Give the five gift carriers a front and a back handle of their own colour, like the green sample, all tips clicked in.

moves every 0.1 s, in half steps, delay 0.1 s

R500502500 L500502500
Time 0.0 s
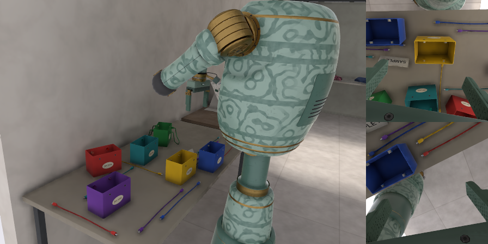C518 R568606611501600500567500574110e622572569 L516583558500600501433501426110e482545496

hold
L502502502
L502504504502502498500
L502506508504502496500e498500498
L503508512506502496500e496496500
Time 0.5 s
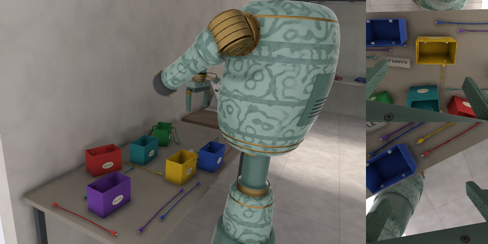C518 R568606611501600500567500574110e622572569 L517583559502600502433502426110e483545496

L505510518506504494500e500498502
L505510524508506494500e502500502
L505510528512506493500e500500500
L506512534516508493500e500500500
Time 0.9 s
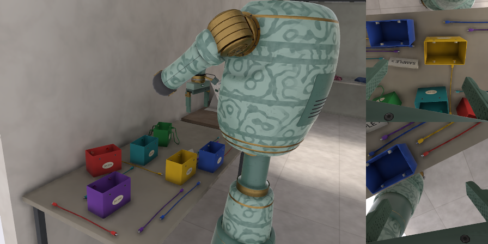C518 R568606611501600500567500574110e622572569 L518585564506600507430509429110e483545496

L502512540518510493500e500500500
L500510548522512493500e502502500
L499510554526514495500e502502500
L493508560530514499500e502502500
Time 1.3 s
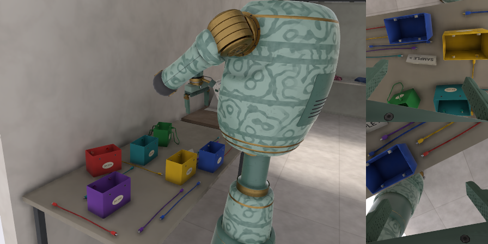C518 R568606611501600500567500574110e622572569 L518587574513597520426523437110e483545497

L489504567534518502500e502502500
L485500573538520506500e502502500
L478496577543522512500e500500500
L472490579547526518500e500502498
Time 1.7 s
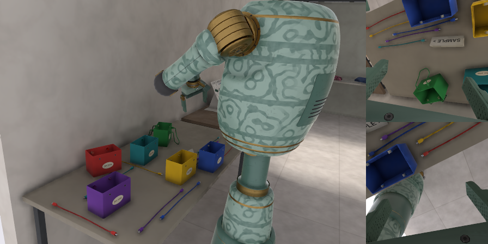C518 R568606611501600500567500574110e622572569 L515587589514589543417535456110e484545497

L468484580549528524500e502504498
L464478578551528530500
L462470574554530537500
L461462568556532547500
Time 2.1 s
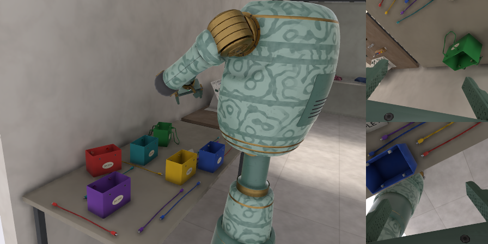C518 R568606611501600500567500574110e622572569 L508583607511570570405527488110e484546498

L463454562557532553500e506506498
L467450554557530559500e508510498
L472448543557530565500e506506500
L481446531556530571500e506506500
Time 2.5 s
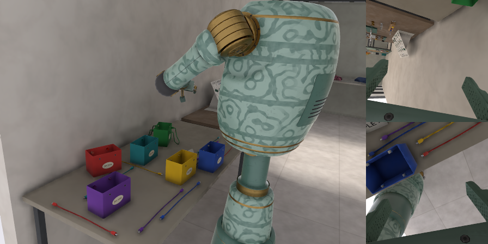C518 R568606611501600500567500574110e622572569 L500573620508539592402484515110e485546498

L491446520558530575500e506506500
L502450508556530577500e506506500
L512454495556528579500e506504500
L523460485556526579500e506502502
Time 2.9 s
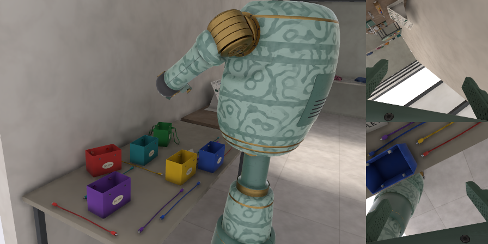C518 R568606611501600500567500574110e622572569 L499561624518504598434427515110e486546498

L531466474556528579500e502498504
L542474466554532581500
L550484460552538584500
L552498455546544584500e491470520
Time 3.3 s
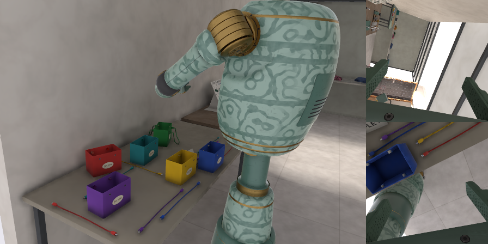C518 R568606611501600500567500574110e622572569 L505554619540484590483402490110e486546499

L544514454532548581500e487462523
L530528455518548577500e485452523
L508538456506546576500e483444523
L486544457496542574500e483442523
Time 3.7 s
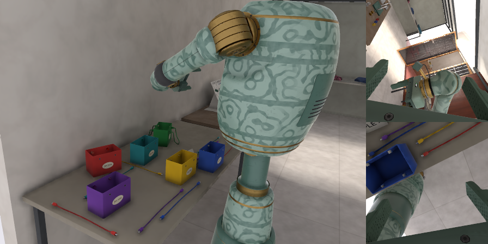C518 R568606611501600500567500574110e622572569 L515558608577503563537417459110e483538503

L462546458489536571500e485440521
L442540461485530567500e489440519
L426534462481526565500e493442516
L414526460477520563500e491444514
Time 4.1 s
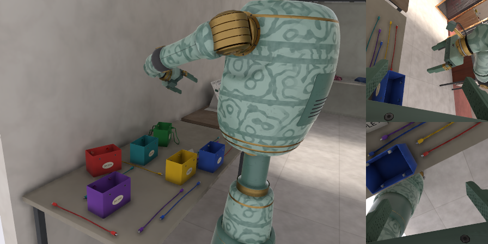C518 R568606611501600500567500574110e622572569 L505567599577550541564441451110e480526507

L406514462477514559500e493446512
L400502463477510555500e496448510
L400492465476506551500e498452508
L402484467478502549500e496456506
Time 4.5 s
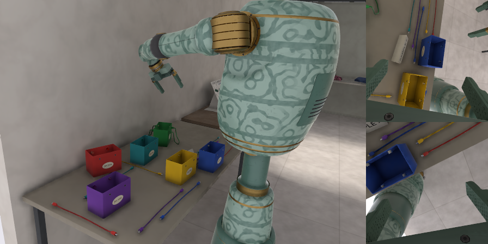C518 R568606611501600500567500574110e622572569 L484570590551583522580464452110e478515510

L408478468480500545500e498460504
L414472468482498539500e500462506
L423468472484496535500e502468504
L433468475485494531500
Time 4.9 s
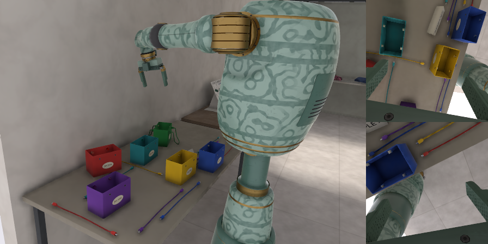C518 R568606611501600500567500574110e622572569 L464564583522597509588484455110e477506511

L445472479487494527500
L457474482491496520500
L467478486495496514500
L477486489494498510500
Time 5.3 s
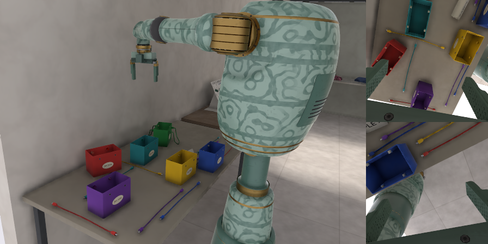C518 R568606611501600500567500574110e622572569 L453558579504600502591497459110e478501511

L486494495496498506500
hold
hold
hold
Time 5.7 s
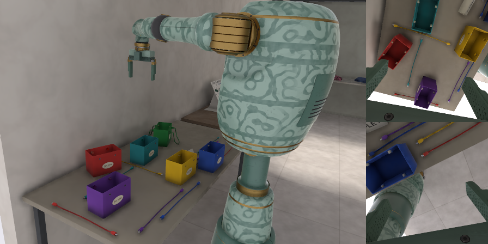C518 R568606611501600500567500574110e622572569 L450557578500600500592500461110e478499512

hold
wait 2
L502502498
L502502498
hold
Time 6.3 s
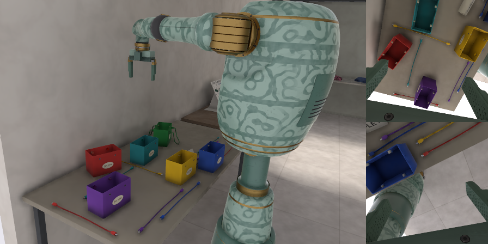C518 R568606611501600500567500574110e622572569 L450557578500600500592500461110e478499511

hold
R496498498500490500500 L502502496
R488494497500476500500 L506502490
R476486495500454500500 L507502480e462500462
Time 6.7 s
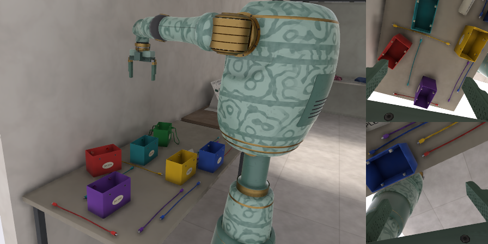C518 R567605611501600500563500578110e623572570 L451557578500600500592500461110e477499511

R464478494500434500500 L511502469
R458472492500420500500 L514504459
R453468490500412500500 L518502451
R451468490500408502500 L523502443
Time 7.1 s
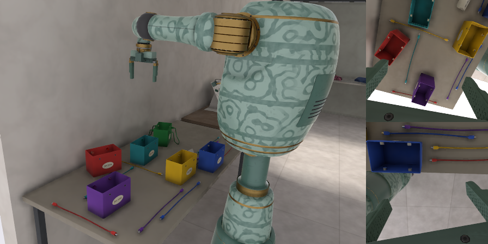C518 R558600610501600500514500599110e621568579 L453557570500600500592500461110e467499501

R452468492500406502500e468474540 L527502435
R452468492500406500500e459478532 L527502431
R449468490500408500500e457476532 L527504429
R449468490500408502500e457476532 L527504429
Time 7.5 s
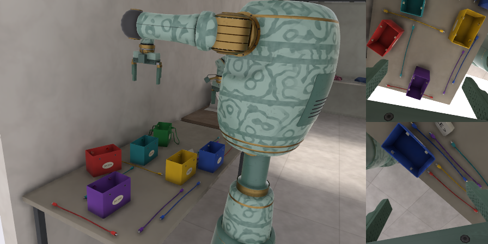C518 R547592608501600501445500583110e614562589 L459557556500600501592501461110e458498485

R452468492500408502500e457476526 L527502431
R452468492500406500500e453476524 L529502433e481506441
R452468492500406500500e453474522 L527502433
R452470492500406502500e453474518 L523504439
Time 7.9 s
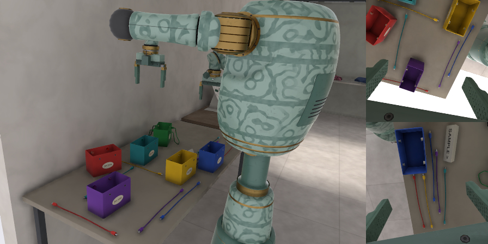C518 R536585606501600501403501526110e604556596 L465557541500600501592501461110e452498471

R449468490500406502500e453472516 L521504447
R450468492500406500500e451470516 L518504457
R452468492500408500500e451470512 L512502467
R452468492500408502500e452472506 L509502478
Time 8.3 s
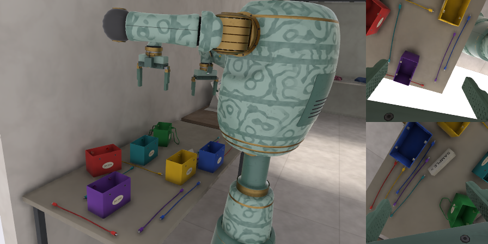C518 R525577605500600500411501455110e593550600 L469557530500600501592501461110e450499460

R452468492500408502500e452472502 L505502488
R452468492500406500500e450472500 L504502494
R452470492502406500500e450472498
R451468490500406502500e452470496
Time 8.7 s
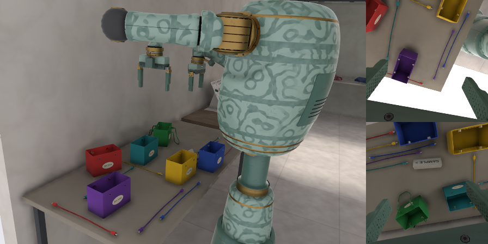C518 R514570603500600500463500407110e582543601 L470557528500600500592500461110e450499458

R452468492500406502500e452468494
R452468492500406500500e449466490
R452468492502410500500e451466488
R456472492502416502500e457470488
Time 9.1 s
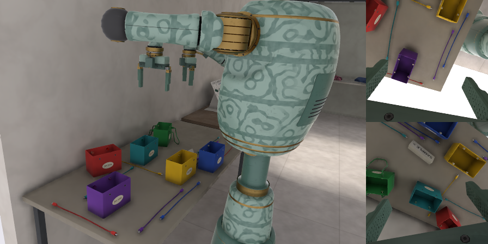C518 R503562602501600500534500406110e571536599 L470557528500600500592500461110e450499458

R462476494500426502500e463474488
R474482495500448500500e473480489
R486490497500470500500
R494498498500486502500
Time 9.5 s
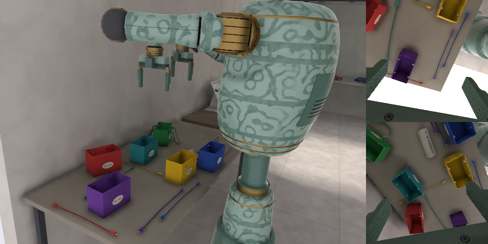C518 R495557600501600500573500432110e562530597 L470557528500600500592500461110e450499458

hold
R502502500500500500500
hold
B500500501
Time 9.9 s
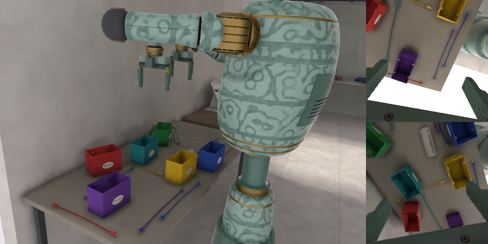C518 R495557601500600500576500435110e562529596 L470557528500600500592500461110e450499458

B502496510
B506488527
L500502502 B510482544
B512478554
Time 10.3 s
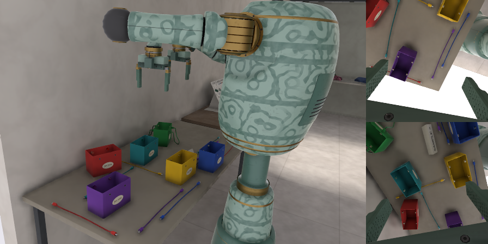C518 R491556599500600500578500438110e558529598 L469557525500600500593500464110e452499456

B513476557
B512478552
R500500496 B509484541
B505491522
